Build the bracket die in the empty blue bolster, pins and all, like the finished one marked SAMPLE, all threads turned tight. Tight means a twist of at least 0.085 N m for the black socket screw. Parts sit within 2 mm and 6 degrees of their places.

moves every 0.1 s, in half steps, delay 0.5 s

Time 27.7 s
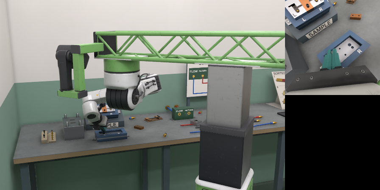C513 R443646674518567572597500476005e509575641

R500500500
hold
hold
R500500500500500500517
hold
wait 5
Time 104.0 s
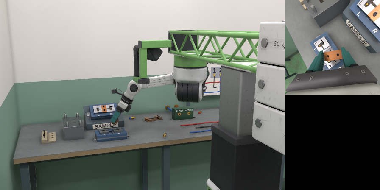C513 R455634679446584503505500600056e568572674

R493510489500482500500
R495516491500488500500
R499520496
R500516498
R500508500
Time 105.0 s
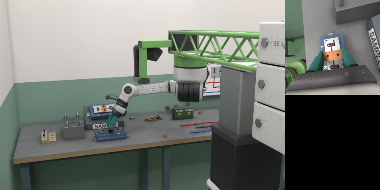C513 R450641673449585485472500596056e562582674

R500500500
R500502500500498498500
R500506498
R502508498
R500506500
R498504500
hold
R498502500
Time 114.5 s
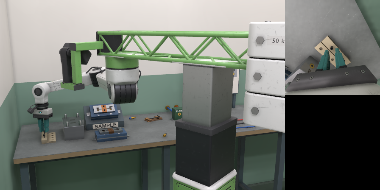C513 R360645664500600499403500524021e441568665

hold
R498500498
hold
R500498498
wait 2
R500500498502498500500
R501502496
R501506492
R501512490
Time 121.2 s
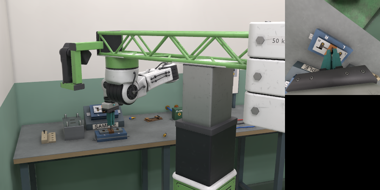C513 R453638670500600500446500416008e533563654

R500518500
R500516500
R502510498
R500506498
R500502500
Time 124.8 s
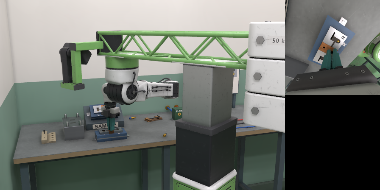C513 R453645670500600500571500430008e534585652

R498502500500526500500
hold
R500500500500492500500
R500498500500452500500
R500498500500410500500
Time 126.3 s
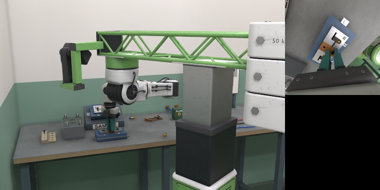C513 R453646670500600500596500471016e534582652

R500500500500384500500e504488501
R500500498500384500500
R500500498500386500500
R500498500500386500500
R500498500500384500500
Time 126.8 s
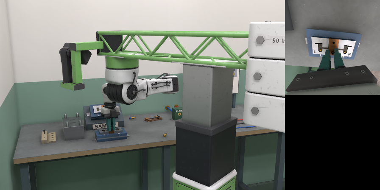C513 R453645670500600500571500571016e533576653

R500500500500384500500e502490500
R502500500500384500500
R500500500500384500500
R500500500500384500500
R500500500500384500500e500492502
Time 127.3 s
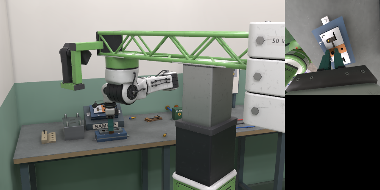C513 R453645670500600501462499592016e533572654

R500498500500384500500
R500498500500384498500
R500498500500384498500
R500500500500386500500e496500501
R500500500500386500500
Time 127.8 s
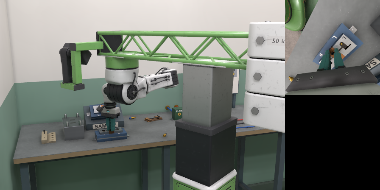C513 R453646670499600500401499510016e533569654

R500500500500392500484
R500500500500432500500
R500498500500474500500
hold
hold
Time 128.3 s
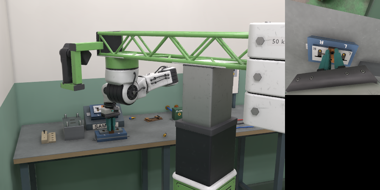C513 R453645670500600500443500418016e532567655

hold
hold
hold
R500500500500548500500
R500500500500596500500
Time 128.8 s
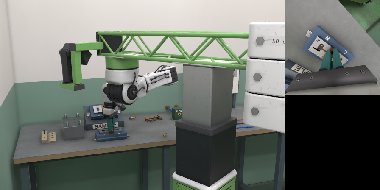C513 R453645670500600500461500408009e532566655

R500500500500614500500e502514500
R500500500500616500500
R500500498500616500500
R500500498500616500500
R500500498500616502500
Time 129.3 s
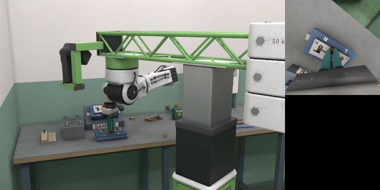C513 R453645670500600500432500427009e532567655

R500500498500614502500
R498500500500614500500
R498500500498616500500e504518499
R498500500500616502500
R498500500500616502500
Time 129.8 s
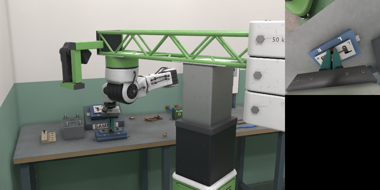C513 R453645670500600501406500535009e533569654

R498500500500616500500
R498500500500616500500e502516498
R498500500500616500500
R498500500502616502500
R498500500502616502500e503524494
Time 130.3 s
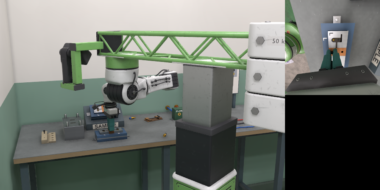C513 R453645670500600500475500597009e533573654

R498500500500616500500
R498500500500616500500
R498500500500614502500
R498500500500614502500
R500500500500616500500e503526494
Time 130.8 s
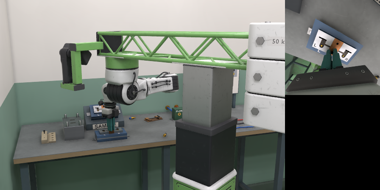C513 R453645670500600500573500568009e534577653

R500500500500616500500
R500500500500616500500
R500500500500616500500
R500500500500616500500
R500500500500616500500e499530494
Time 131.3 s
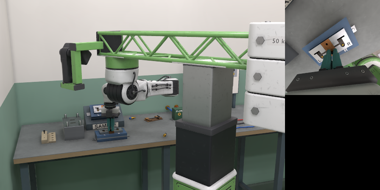C513 R453646670500600500591500458009e534582652

R500500500500608500510
R500500500500568500507
R500500500500526500500
hold
hold
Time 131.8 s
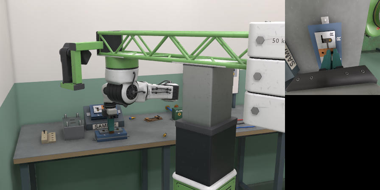C513 R453646670500600500507500400009e534589651

hold
R500500500500490500500
R500500500500452500500
R500498500500410500500
R500498498500388500500
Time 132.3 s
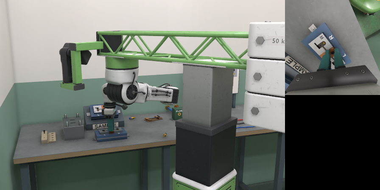C513 R453646670500600500486500401016e533591650

R500500498500384500500
R500500500500384500500
R500498500500384500500e504480502
R500498500500384500500
R500500500500384500500
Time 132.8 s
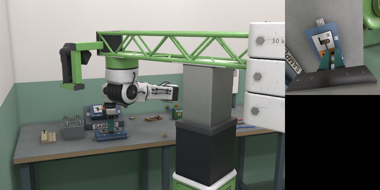C513 R453646670500600500551500414016e534587651

R500500500500386500500
R500500500500386500500e500488502
R500500500500384500500
R500500500500384500500
R500498500500384500500
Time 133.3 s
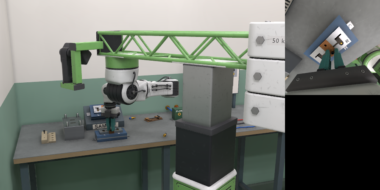C513 R453646670500600500600500493016e534581652

R500498500500384500500
R500500500500384500500
R500500500500384500500e498490502
R500498500500384500500
R500498498500384500500
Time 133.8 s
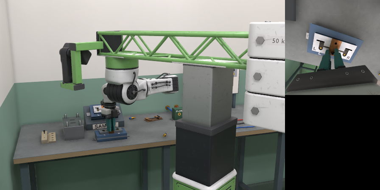C513 R453646670500600500554500584016e533576653

R500500498500384500500
R500500500500386500500e496492501
R500498500500386500500
R500498500500384500500
R500500500500384500500
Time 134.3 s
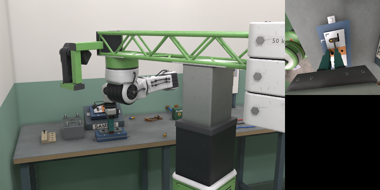C513 R453646670500600500452500588016e533572654

R500500500500384500500e498496502
R500500500500384498500
R500500500500384500500
R500498500500384500500
R502498500500392500484
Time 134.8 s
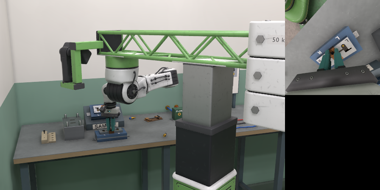C513 R453646670500600500401500489016e532568654

R500498500500432500500
R500500500500476500500
hold
hold
hold
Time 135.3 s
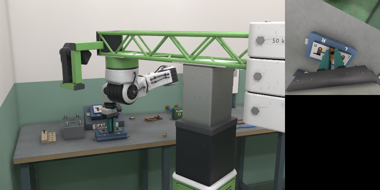C513 R453646670500600500451500413016e532566655

hold
hold
R500500498500548500500e502508498
R500500498500594500500
R500500498500614500500
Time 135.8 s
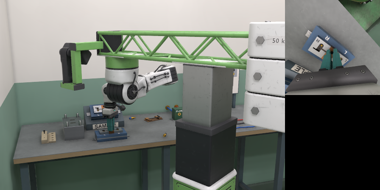C513 R453646670500600500460500408009e532566655

R500500498500616500500e504512499
R500500498500616500500
R500500498498616500500
R500500498498616500500
R498500498500616502500
R498500498500616502500e504514497
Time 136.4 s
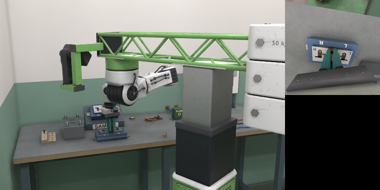C513 R453646670500600501408500461009e532568654

R498500498500616502500
R498500498500616500500e502518498
R498500498500616500500
R498500500500616502500
R498500500500616502500
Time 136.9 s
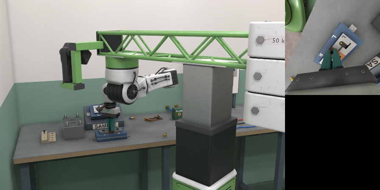C513 R454646670500600500422500562009e533570654

R498500500500616502500
R498500500500616502500e501524496
R498500500500616500500
R498500500500616500500
R498500502500616502500
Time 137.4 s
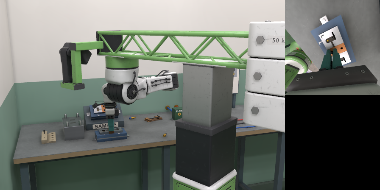C513 R454646670500600500518500598009e533574654

R498500502502616502500
R498500502502616500500e501526496
R498500502500616500500
R500500502500616500500
R500500502500616500500
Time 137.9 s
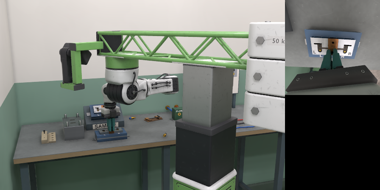C513 R453646669500600500598500521009e534579653

R500500502500616500500
R500500500500616500500e499530494
R500500500500616500500
R500500500500608500510
R500500500500568500507
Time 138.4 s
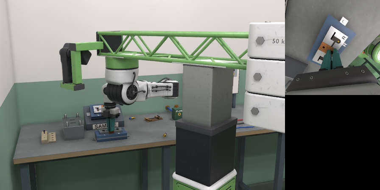C513 R453646670500600500573500431009e534585652

hold
hold
R500500500500500500500
hold
R500498500500492500500
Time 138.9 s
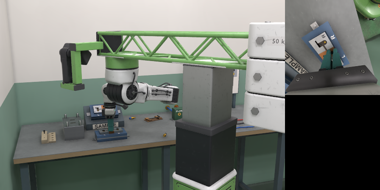C513 R453646670500600500487500401009e533591650

R500498500500452500500
R500500500500408500500
R500500498500388500500
R500500500500386500500
R500500500500384500500
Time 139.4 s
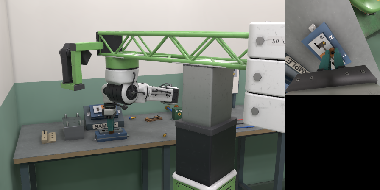C513 R453646670500600500493500400016e533591650

R500498500500384500500e504480502
R500498498500384500500
R500500500500384500500
R500500500500384500500
R500498500500384500500
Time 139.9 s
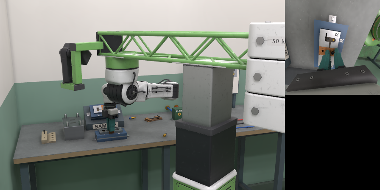C513 R453646670500600500582500443016e534584652

R500498500500384500500e500488502
R500500500500386502500
R502500500500386502500
R502498500500384500500
R500500498500384500500
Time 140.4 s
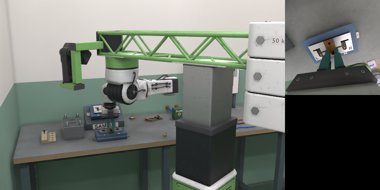C513 R453646670500600500589500545016e533578653

R500500500500384500500
R500498500500384500500
R500498500500384500500e498490502
R500500500500384500500
R500500500500384500500
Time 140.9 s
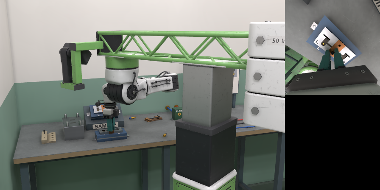C513 R453646670500600500514500599016e533574654

R500500500500384500500
R500500498500386500500
R500498500500386500500e500496502
R500498500500384500500
R500500500500384500500
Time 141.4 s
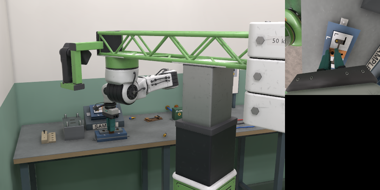C513 R453646670500600500414500551016e533570654

R500500500500384500500
R500500500500384500500
R500498500500392500484
R500498500500432500500
R500500500
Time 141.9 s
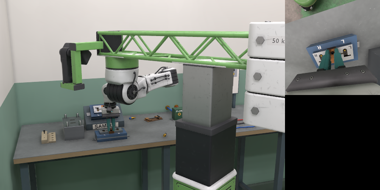C513 R453646670500600500409500458016e532568654

R500500500500496500500
hold
hold
hold
hold
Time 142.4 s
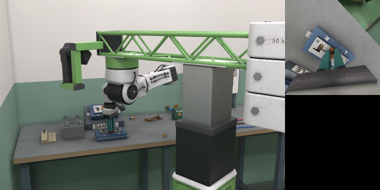C513 R453646670500600500460500408016e532565655

R500500500500548500500e500510500
R500500500500596500500
R500500500500614500500
R500500498500614500500
R500500498500616500500
R500500498500616500500e502514498
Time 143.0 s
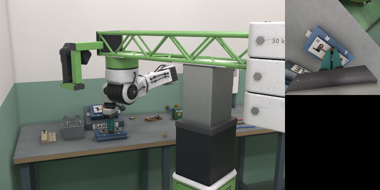C513 R453646670500600500449500414009e532566655

R500500498500616500500
R498500498500616500500
R498500498500616502500
R498500500500614502500e504518497
R498500500500614502500
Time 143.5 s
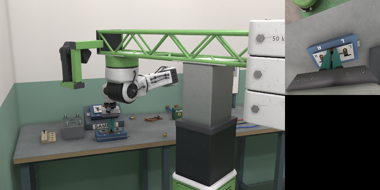C513 R453646670500600500400500503009e532568654

R498500500500616502500
R498500500500616502500
R498500500500616500500
R498500500500616500500e500522498
R498500500500616502500
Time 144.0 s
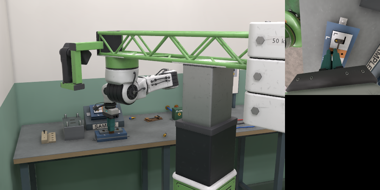C513 R454646670500600500465500594009e533572654

R498500500500616502500
R498500500500616500500
R498500500500616500500
R498500500500616500500
R498500500500616500500e505526495
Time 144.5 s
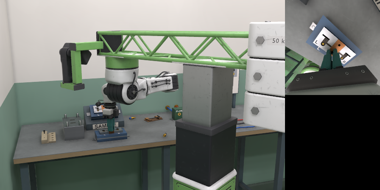C513 R453646670500600500566500575009e534576653

R500500500500616500500
R498500500500616502500
R498500500500616500500
R500500500500616500500
R500500500500616500500e499530494
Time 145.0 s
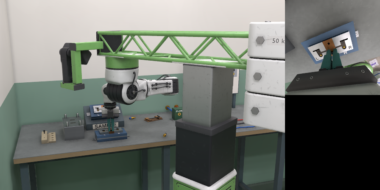C513 R453646670500600500599500489008e534581653

R500500500500616500500
R500500500500608500512
R500500500500568500500
R500500500500526500500
hold
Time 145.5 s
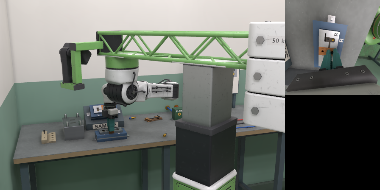C513 R453646670500600500538500407009e534587651

hold
hold
hold
hold
hold
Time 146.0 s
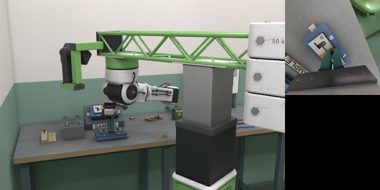C513 R453646670500600500487500401021e534591650

hold
R500494500
R498488500
R492474499500494500500
R482462500500486500500
R463458503500470500500
R445460505500456500500
R433462506500448500500
R429462505500444500500
